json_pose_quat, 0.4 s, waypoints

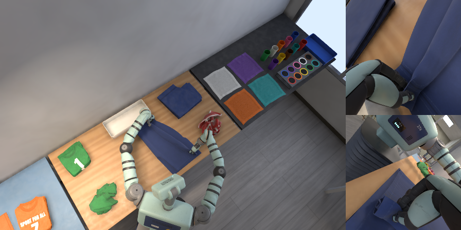R 568 -66 808, -23 18 -96, -82 50 29, 0, tips 9 25 104, 17 36 103, 3 39 106. L 705 336 809, -31 24 -92, -79 47 39, 1, tips 14 -33 104, 17 -48 105, 4 -46 105. Base. Camera 39 33 2662, 39 7 -92, 29 -95 5
{"right": {"position": [0.568, -0.066, 0.808], "rotation": [0.059, 0.483, -0.863, -0.135], "gripper": 0.000, "thumb": [0.009, 0.025, 0.104], "index": [0.017, 0.036, 0.103], "middle": [0.003, 0.039, 0.106]}, "left": {"position": [0.705, 0.336, 0.809], "rotation": [0.077, 0.479, -0.855, -0.184], "gripper": 0.001, "thumb": [0.014, -0.033, 0.104], "index": [0.017, -0.048, 0.105], "middle": [0.004, -0.046, 0.105]}, "base": [0.000, 0.000, 0.000]}

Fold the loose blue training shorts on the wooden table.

{"right": {"position": [0.561, -0.060, 0.819], "rotation": [0.060, 0.483, -0.863, -0.136], "thumb": [0.017, 0.061, 0.086], "index": [0.014, 0.016, 0.090], "middle": [0.005, 0.025, 0.097]}, "left": {"position": [0.702, 0.337, 0.812], "rotation": [0.075, 0.480, -0.856, -0.175], "gripper": 0.000, "thumb": [0.018, -0.067, 0.083], "index": [0.017, -0.026, 0.093], "middle": [0.005, -0.033, 0.098]}}
